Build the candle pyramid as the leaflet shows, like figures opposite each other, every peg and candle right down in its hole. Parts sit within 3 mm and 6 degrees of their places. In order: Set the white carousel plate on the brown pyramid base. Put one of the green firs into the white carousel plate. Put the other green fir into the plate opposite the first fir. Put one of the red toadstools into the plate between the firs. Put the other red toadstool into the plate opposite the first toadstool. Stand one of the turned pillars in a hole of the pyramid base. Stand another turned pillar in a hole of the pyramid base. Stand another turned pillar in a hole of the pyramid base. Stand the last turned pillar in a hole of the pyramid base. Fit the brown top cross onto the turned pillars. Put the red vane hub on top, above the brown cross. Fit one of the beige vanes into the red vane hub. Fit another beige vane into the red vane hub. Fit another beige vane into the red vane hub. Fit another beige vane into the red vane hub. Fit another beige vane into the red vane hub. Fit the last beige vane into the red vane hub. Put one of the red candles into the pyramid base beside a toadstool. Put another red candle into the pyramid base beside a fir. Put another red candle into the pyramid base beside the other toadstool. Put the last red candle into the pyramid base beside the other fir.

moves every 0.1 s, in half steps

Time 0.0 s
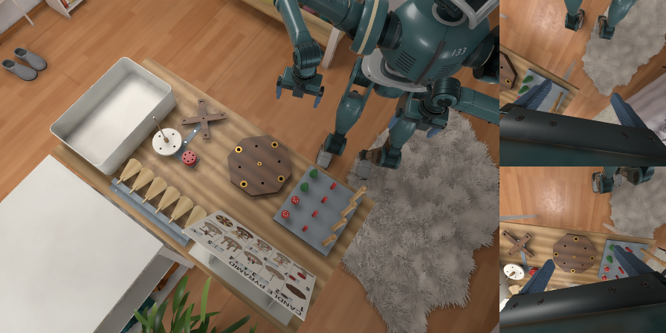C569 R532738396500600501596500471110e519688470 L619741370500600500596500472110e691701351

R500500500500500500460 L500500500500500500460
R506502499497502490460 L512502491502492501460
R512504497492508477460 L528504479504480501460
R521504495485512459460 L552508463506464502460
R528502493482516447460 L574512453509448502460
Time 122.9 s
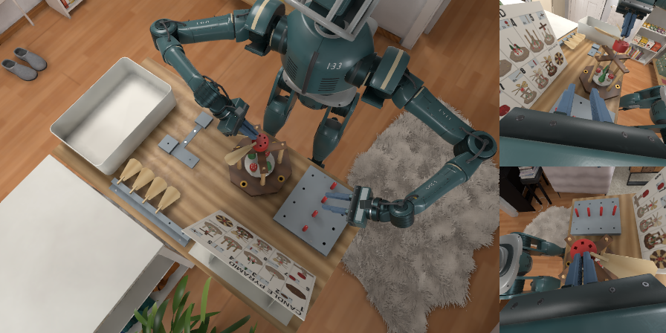C569 R498749371565573477465501406005e425721449 L550752316417547530533500594029e654724346

R500502494500464500500
R500502494500462500500
R500502494499462499500e510502457
R500502494499462499500
R500502494500464500500
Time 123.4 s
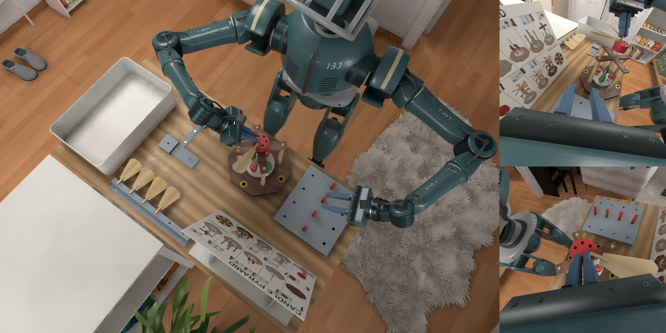C569 R498749370569572497495501400005e428722438 L550751316417547530533500594029e654724346

R500502494500462500500
R500502494500462500500
R502502496499464501500
R502500496499464501500
R502502496500466500500
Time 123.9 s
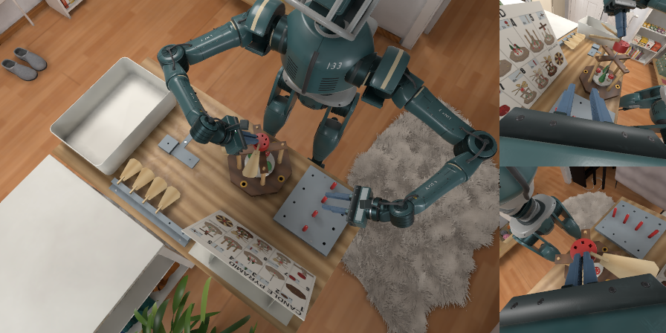C569 R498749368566572523532500405005e433723425 L550752316417547530533500594029e654724346

R502510496500478500500
R501518499500490500500
R500514500500496500500
R500506500
hold
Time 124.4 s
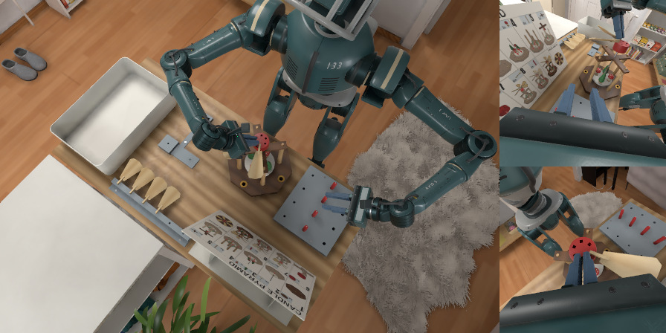C569 R498751368564572528540500408005e435724421 L550752316417547530533500594029e654724346

hold
R500506500499500501510
R500506500499500501509
hold
hold
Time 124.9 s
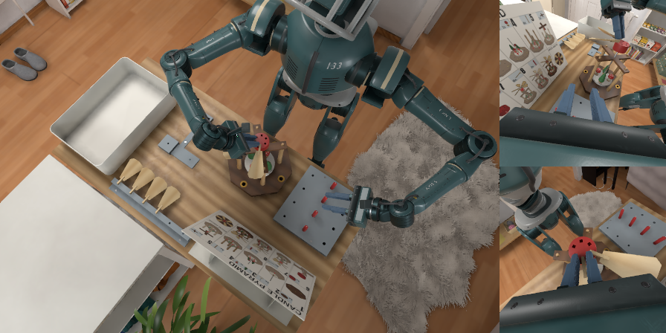C569 R498751368564572528540499408014e435725421 L550752316417547530533500594029e654724346

R497502500
R485488495
R471472488501504501504
R453462477500516500500
R438466469500532500500e487478525
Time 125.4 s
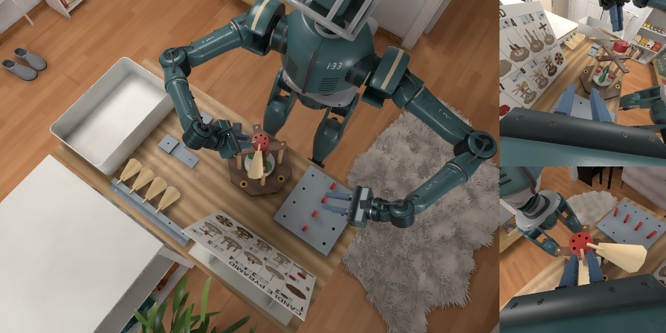C569 R493747365565572525536500407018e435722422 L550752316417547530533500594029e654724346

R427476463500546500500e481482536
R429490462500554500500e479492543
R431504462500558500500e479500545
R433516463500558500500e480506547
R436526464500558500500e481510548
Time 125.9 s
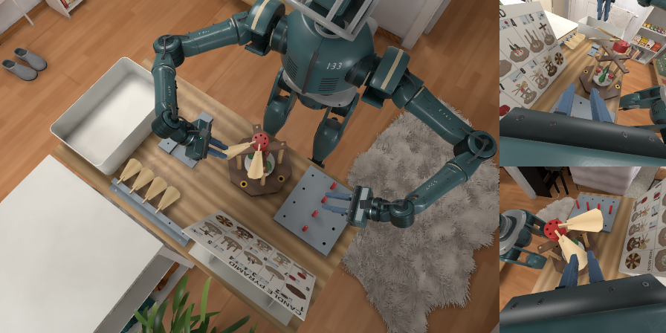C569 R475745355569572493489500401018e430721433 L550751316417547530533500594029e654724346

R440538465500558500500e484514549
R441546467499560499500e486514547
R440550468499560499500
R441550470499558501500
R441554470499558501500
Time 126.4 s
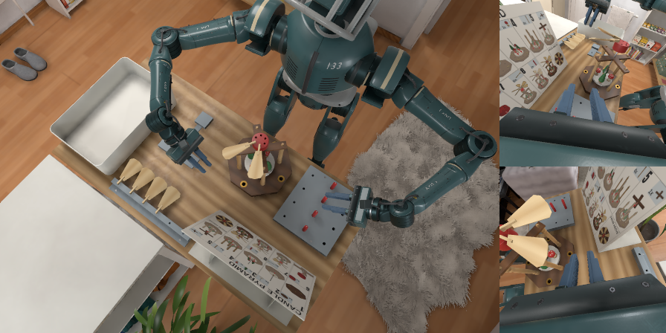C569 R458758346553572455435500424018e426724444 L550751316417547530533500594029e654724346

R439554471500558500500
R438552472500558500500
R438552472500558500500
R439552474500558500500
R439552474499558501500
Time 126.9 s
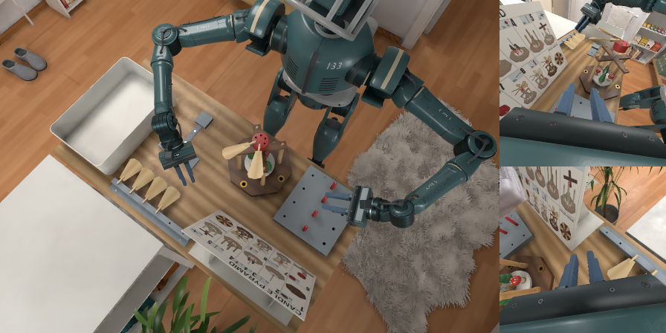C569 R441772338524572434406501467018e426727449 L550752316417547530533500594029e654724346

R438552475499558501500
R439552476500558500500
R438554478500560500500
R438554478500560500500e508510466
R436552479500560500500
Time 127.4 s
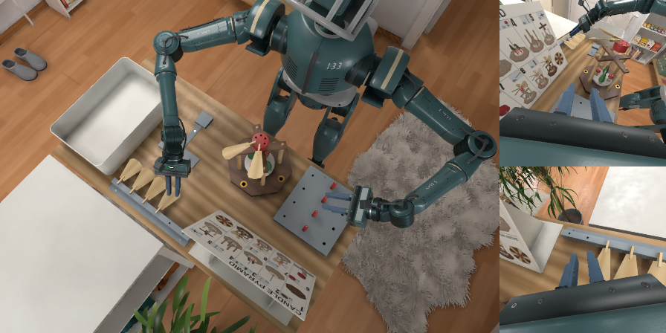C569 R427785333491572431401501514018e427728444 L550752316417547530533500594029e654724346

R436550479499560501500
R439550482499558501500
R447544485500550500500
R459534490500540500500
R476518494500524500500
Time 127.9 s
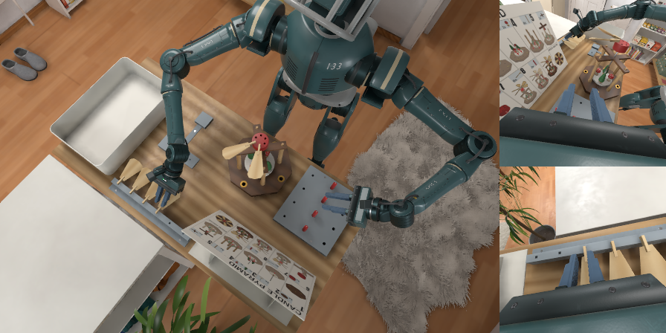C569 R413797328461571442418502557018e431736432 L550752316417547530533500594029e654724346

hold
hold
hold
R494512490501498501500
R487524479
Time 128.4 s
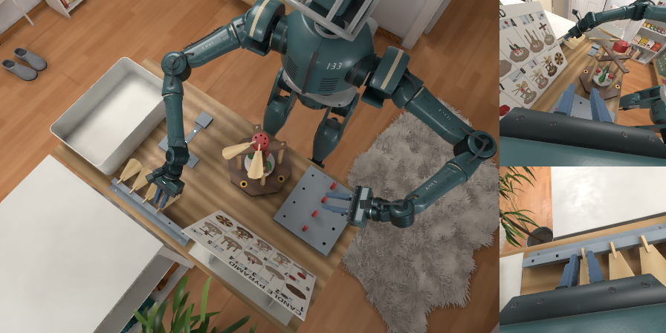C569 R411799326459571443419501559018e432737430 L550751316417547530533500594029e654724346

R483530475
R483528478
R487522482
R494512490
R496504496
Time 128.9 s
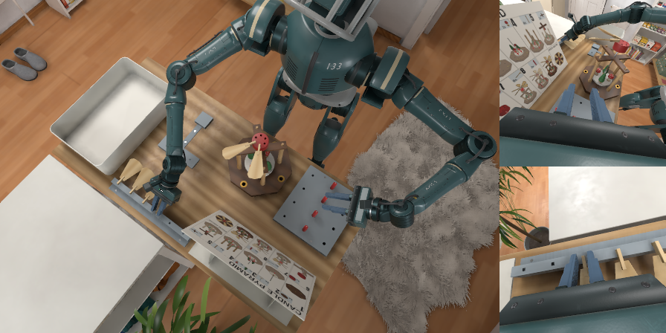C569 R407805322459572443419501559018e436741424 L550752316417547530533500594029e654725346

hold
hold
R500500500500498500482
hold
R500500500500500500500
hold
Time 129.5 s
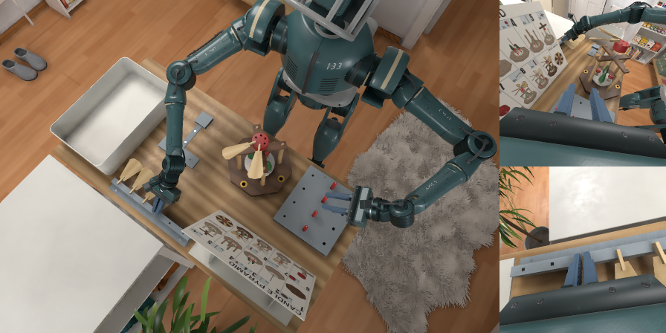C569 R407805322460572443419501559005e436741424 L550752316417547530533500594029e654725346

hold
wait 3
R500492500
R500484500
R501478501
R501474501e493478507
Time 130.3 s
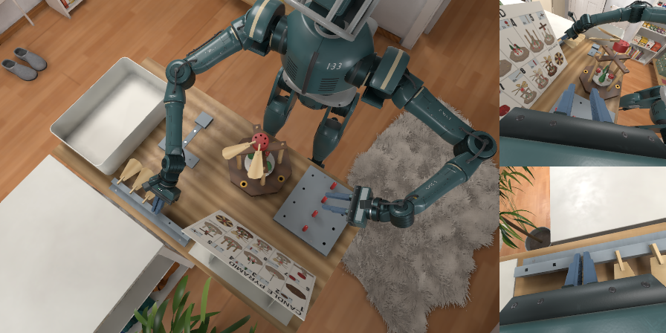C569 R407803322459572443419501559005e435740425 L550752316417547530533500594029e654725346

R508462506500496500500
R520446514500490500500
R544438528501478499500
R561436539501466499500
R574436547501460499500
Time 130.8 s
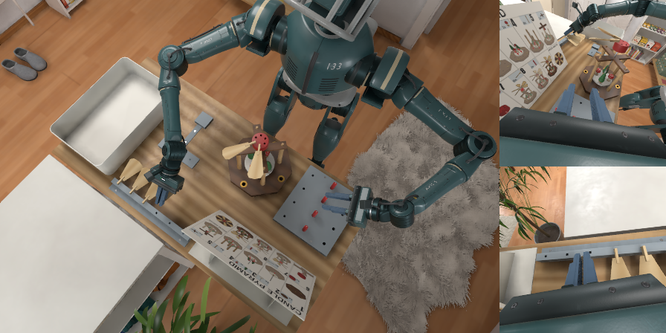C569 R416788327468572438411501546005e430732434 L550752316417547530533500594029e654725346

R576436550501458499500
R576436550501458499500
R575436548501458499500
R576436550501458499500e490466555
R578434551501458499500
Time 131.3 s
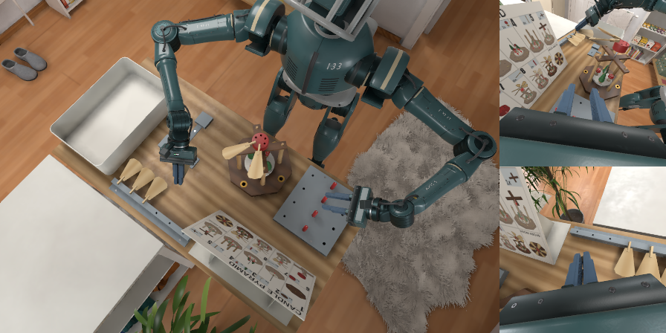C569 R433773339490572431401501514005e425723452 L550752316417547530533500594029e654725346

R578434551501458499500
R578434551501458499500
R578434551503458500500
R578434551503458500500
R578434551501458499500
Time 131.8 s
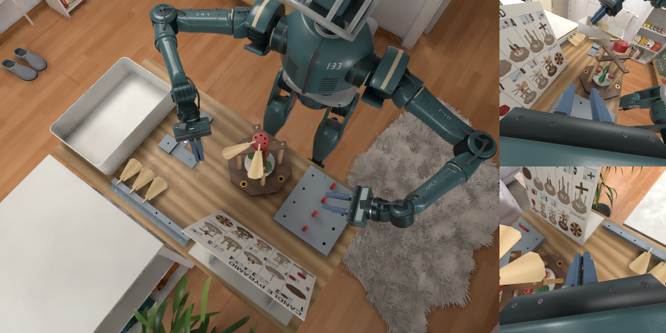C569 R456754355518573434404500474005e425718463 L550752316417547530533500594029e654724346

R578436551501458499500
R585442550501456499500
R595454547501456499500e500484500
R604470539501456499500
R609484532501456499500
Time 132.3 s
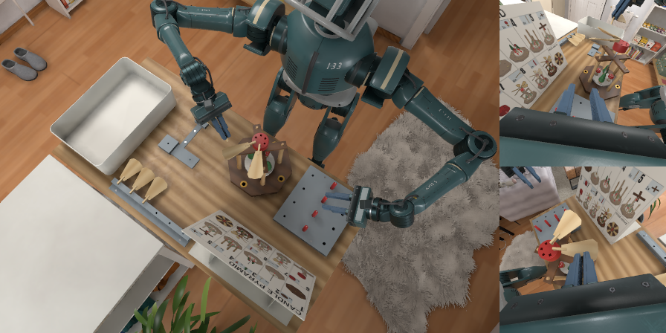C569 R479741368541574446420501440005e425715464 L550751316417547530533500594029e654724346

R605496525501458499500
R592504520501464499500
R564516512501476499500
R535524506499488499500
R514520504
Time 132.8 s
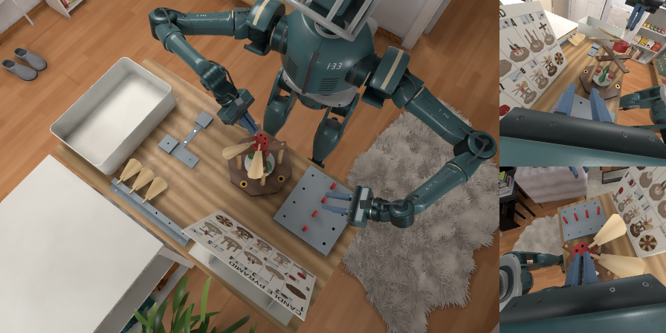C569 R499743372555574460439502421005e425715454 L550752316417547530533500594029e654724346

hold
hold
hold
R497504497501502501500
R496510496501504501500
R499512496500504500500
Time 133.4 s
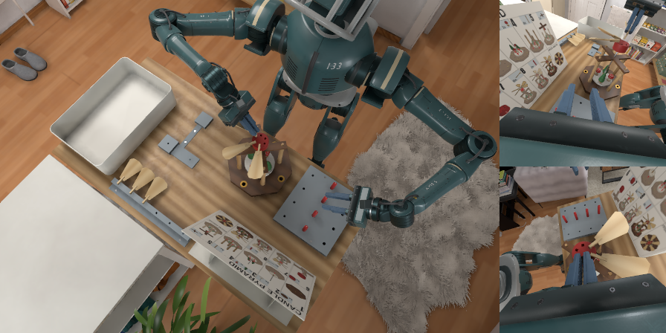C569 R499745372554574460438502421005e425716454 L550752316417547530533500594029e654724346

R500512500
R500512500
R500514500
R500510500
hold
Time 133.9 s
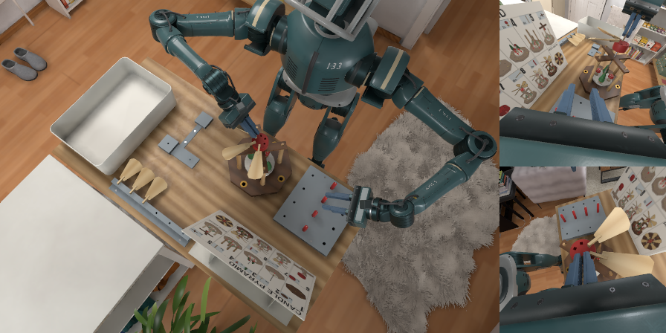C569 R499748372554574459438502422005e425717455 L550752316417547530533500594029e654724346

hold
R499500499500488500500
R499502496500474500500e499502487
R499502496500466500500
R499502496500464500500
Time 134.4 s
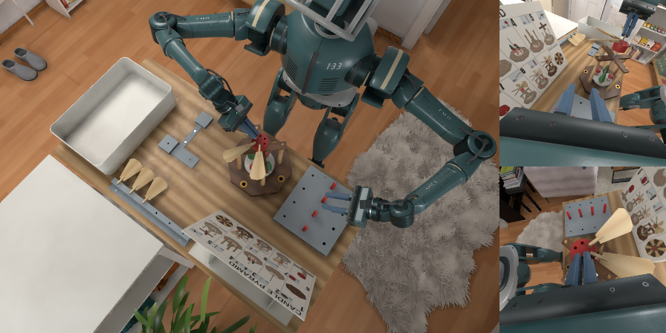C569 R498748371560573467450502413005e425717452 L550752316417547530533500594029e654725346

R498502494500464500500
R498502494500464500500
R500502494500462500500
R500502494500464500500
R500502494499464499500
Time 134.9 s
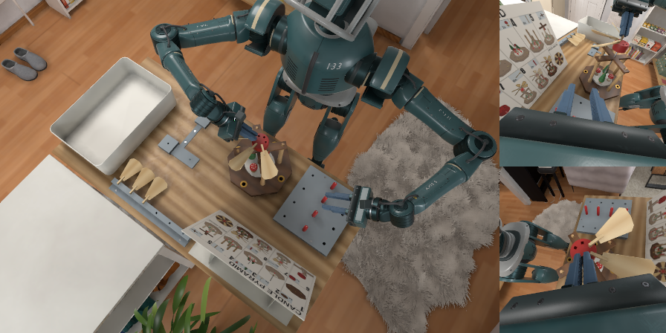C569 R498748370567573489482502402005e427720442 L550752316417547530533500594029e654725346

R500502494500464500500
R500502494500462500500
R503502495500464500500
R503502495500464500500e518498454
R503502495500464500500
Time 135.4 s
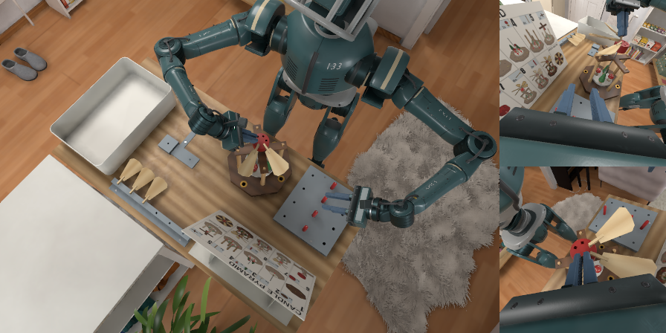C569 R498749369568572512516502401005e431721430 L550751316417547530533500594029e654724346

R500502494499464501500
R502504496500468500500
R503512497500478500500
R501518499500490500500
R500514500
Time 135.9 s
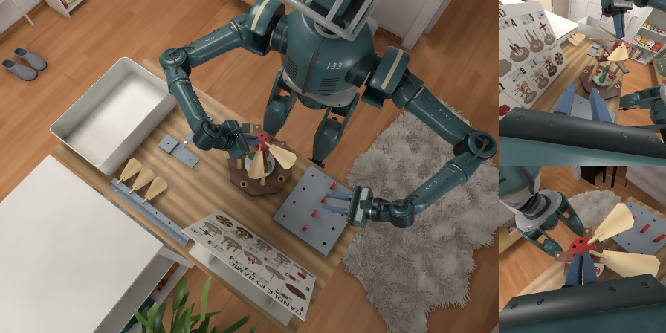C569 R498750368563572527538502408005e435722421 L550752316417547530533500594029e654724346

hold
hold
R500506500499500501510
R500506500499500501509
hold
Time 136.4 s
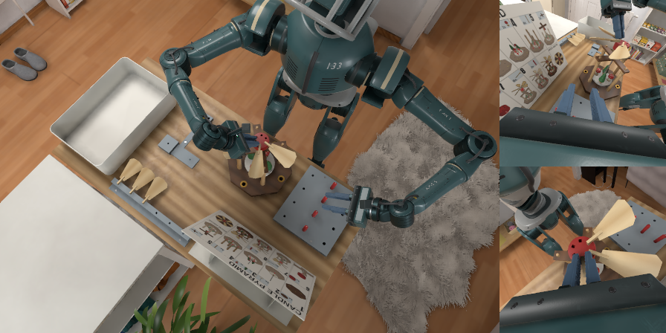C569 R498751368563572527539501408013e435723421 L550752316417547530533500594029e654724346

hold
R499498499
R486486494
R471472488500504500504
R448468490500518500500
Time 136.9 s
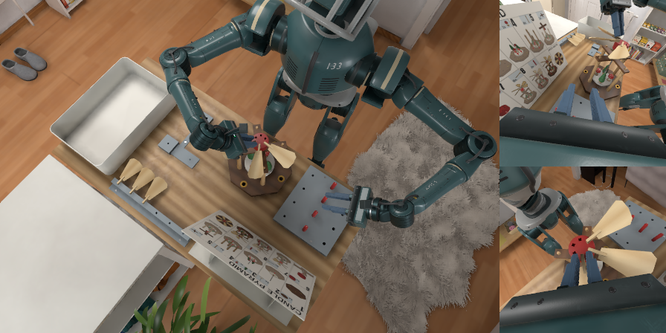C569 R497749367563573527539501408014e435721421 L550752316417547530533500594029e654724346

R430478490500532500500
R421498495500546500500e468496569
R421514498500554500500e467500580
R424522498500558500500
R424526493500558500500
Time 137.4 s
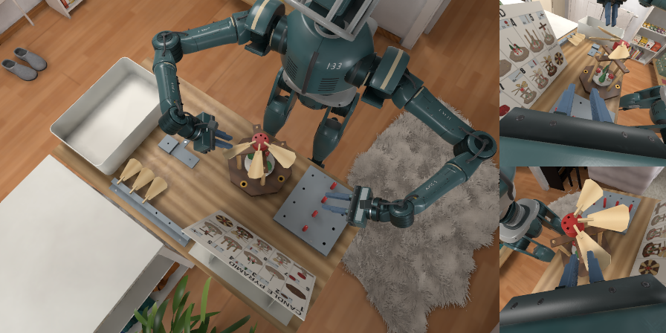C569 R476748365569573499498501400018e428721439 L550752316417547530533500594029e654725346

R423532485500558500500
R425538481500558500500
R428542476499558501500
R431544470499558501500
R432546469499558501500
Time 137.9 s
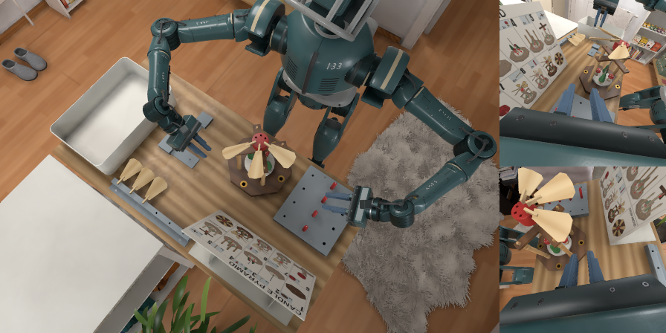C569 R457758359559573464447501415018e425725454 L550751316417547530533500594029e654725346

R431548468499558499500
R430548469499558499500e499500523
R428548470499558501500e499500514
R428546470499558501500
R428546470499558501500
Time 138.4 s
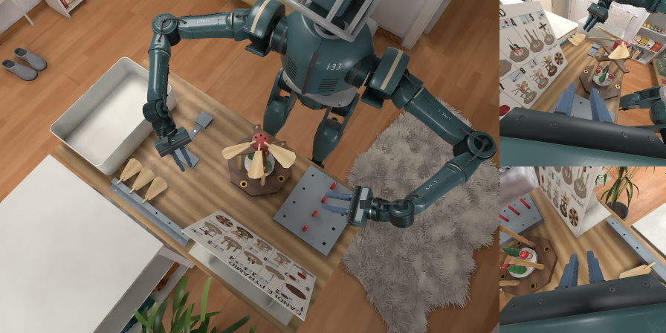C569 R441770352536572441414501449018e425726459 L550752316417547530533500594029e654725346

R427546471499558501500
R426548474500560500500
R428548473500558500500
R428546473499558501500
R428546476499558501500
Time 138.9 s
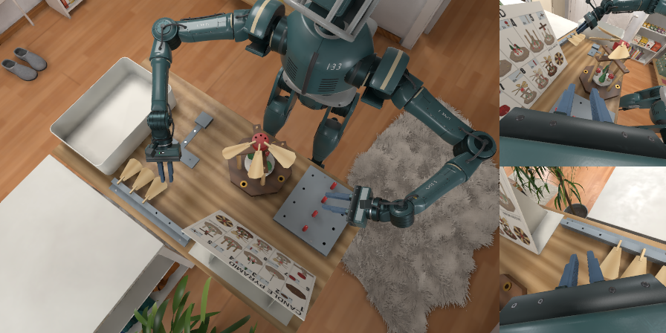C569 R420783344497572430400501504018e425727455 L550752316417547530533500594029e654725346

R429548477500560500500
R428548479500560500500
R428546479499558501500
R440538484499548501500
R457528487499538501500
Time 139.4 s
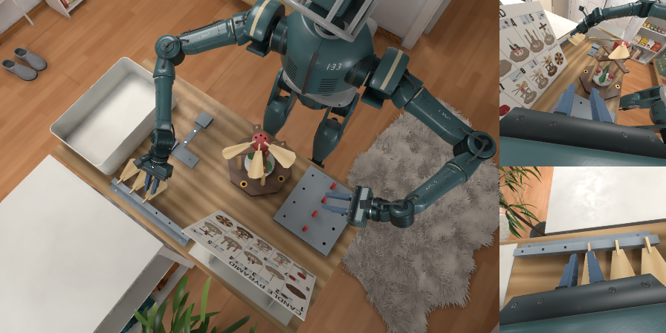C569 R402795338465571439414502552018e427734443 L550752316417547530533500594029e654725346

R476516494500522500500
hold
hold
hold
R492512488501498501500
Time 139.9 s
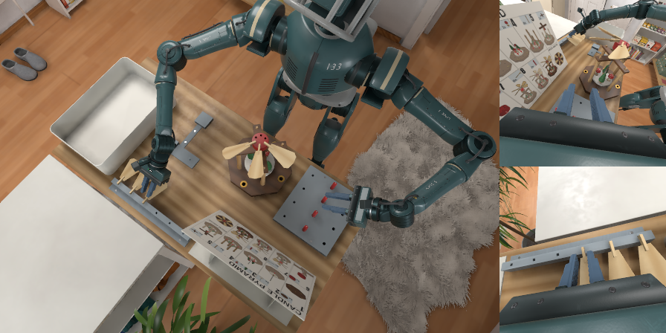C569 R399797337459571443420502560018e428736440 L550752316417547530533500594029e654725346

R486522478
R483530475
R483526478e515508465
R488522484
R492512488
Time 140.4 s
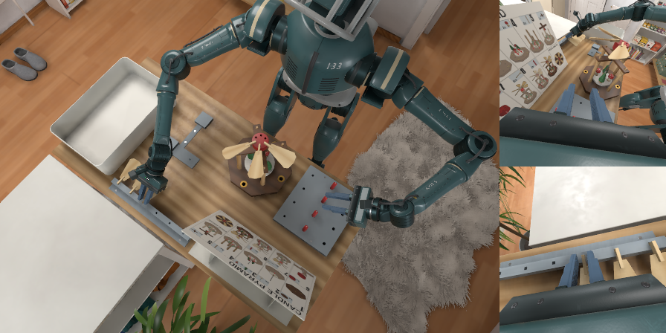C569 R395804332459571443419501559018e432738432 L550751316417547530533500594029e654724346

R496508496
hold
hold
R500498500500500500482
R500500500
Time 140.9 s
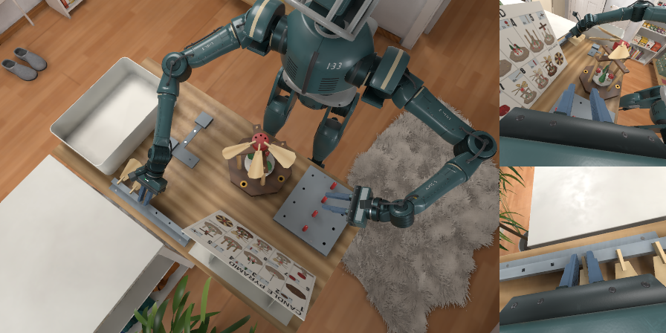C569 R394805331459572443419501559012e432739431 L550752316417547530533500594029e654724346

hold
hold
hold
hold
R500492500
R500484500
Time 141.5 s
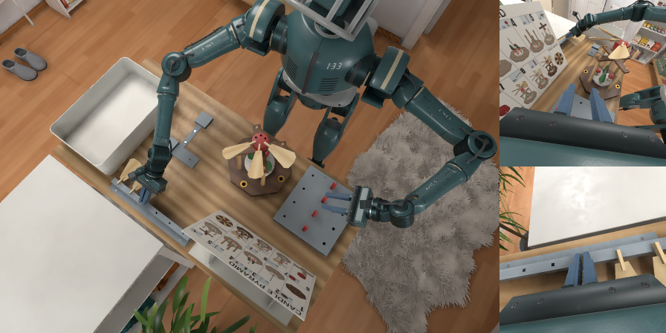C569 R394804331459572443419501559005e432739431 L550752316417547530533500594029e654724346

R501478501
R503474503500498500500
R511462506500494500500
R525448513500490500500
R550442523500478500500
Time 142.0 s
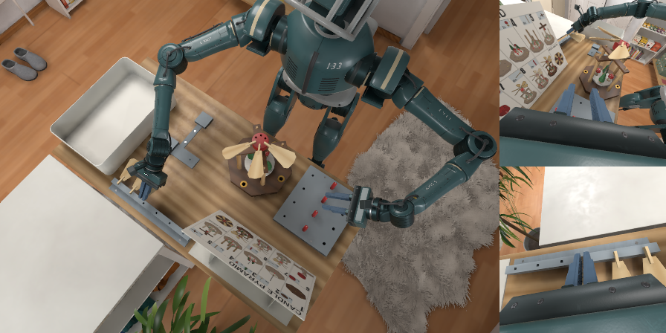C569 R398794333462571441416501555005e429734436 L550752316417547530533500594029e654724346

R575444533501466499500
R587442541501460499500
R591442542501458499500
R592442541501458499500e489464563
R591444542501458499500
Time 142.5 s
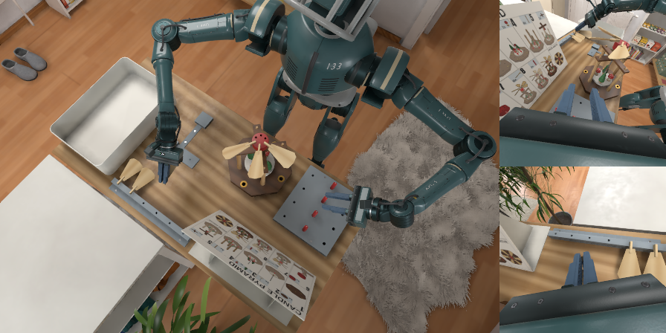C569 R421778344485572432402500522005e425726454 L550752316417547530533500594029e654725346

R592442544503458500500
R592444544503458500500
R592442544501458499500
R591442545501458499500
R589442544501458499500
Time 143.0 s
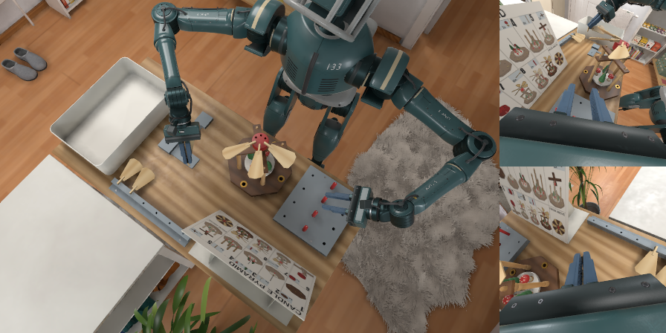C569 R445763356510573432401500484005e425722466 L550752316417547530533500594029e654725346

R592442544501458499500
R592442544501458499500
R595442544501458499500e502480511
R598448539501458499500
R601454533501458499500
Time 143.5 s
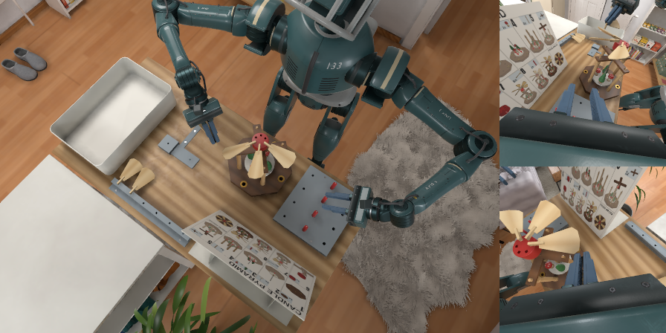C569 R469749368534573441414500450005e425718471 L550751316417547530533500594029e654724346

R609460526503456497500
R609466518501458499500
R610472512501460499500
R599480509501466499500
R570498507501474499500
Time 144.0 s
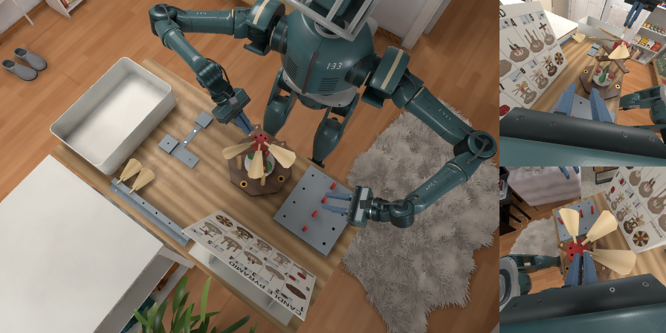C569 R496742372552574458436502423005e425714458 L550752316417547530533500594029e654724346

R538514504500486500500
R515514502499494499500
hold
hold
R499500499
R499502499
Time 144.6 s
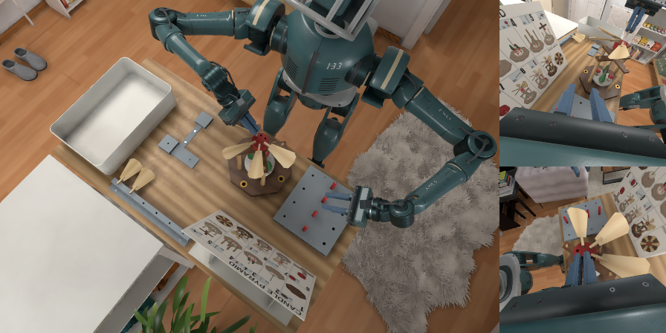C569 R499744372555574460439502421005e425715455 L550752316417547530533500594029e654724346

R500508497500502500500
R500512497
R499514499500502500500
R500512500
R500512500
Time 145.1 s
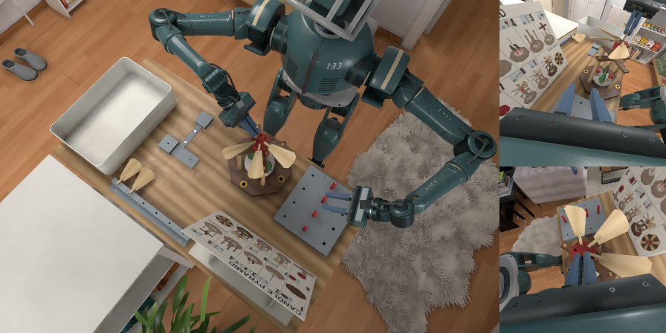C569 R499746372554573459438502421005e425716455 L550752316417547530533500594029e654724346

R500512500
R500508500
R500504500
hold
hold
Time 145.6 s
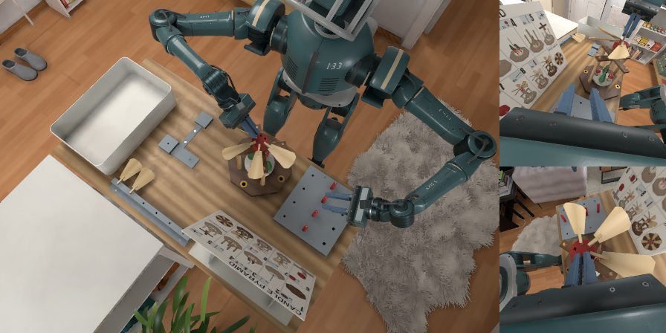C569 R499748372554573459438502421005e425716455 L550752316417547530533500594029e654724346

R499500499500488500500e502494493
R497500497500474500500
R498502494500466500500
R499502496500464500500
R499502496500464500500
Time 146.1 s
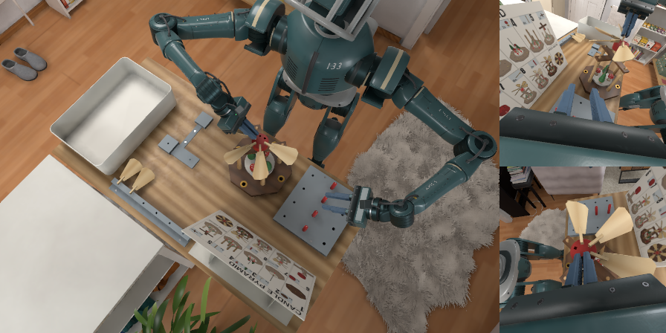C569 R498749371561573470454502411005e425717450 L550752316417547530533500594029e654724346

R499502496500464500500
R500502494500464500500
R500502494500464500500
R500502494500464500500
R500502494500464500500
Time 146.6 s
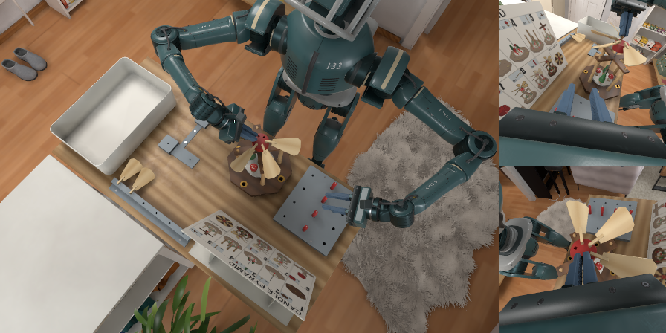C569 R498749370568573494489502401005e427720440 L550752316417547530533500594029e654724346

R500502494500464500500
R500502494500462500500
R502502496500464500500
R503502495500464500500e520496456
R503502495499464501500
